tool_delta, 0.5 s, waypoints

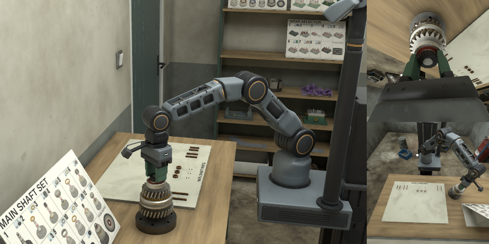R -72 613 1215, 0 100 0, -65 0 76, 40. Base. Camera 793, 1 34 94, 100 -2 0

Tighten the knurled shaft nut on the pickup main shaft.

R500500501500500500515 B500500500
